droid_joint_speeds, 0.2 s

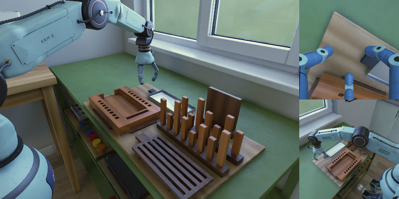R joints -24 60 46 -4 67 116, 606 282 73, 0 0 -100, 0 -100 0, 65, tips 0 -40 146, 35 20 147, -35 20 147. Torso joints 270. Base. Camera 72 -510 466, 51 72 -47, 81 -58 -2

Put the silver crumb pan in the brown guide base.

[0.06, -0.07, 0.21, 0.00, -0.15, -0.06, 0.54, 0.000, 0.000, 0.000, 0.000, 0.000, 0.000, 0.000, 0.000, 0.000, 0.000, 0.000, 0.000, 0.00]
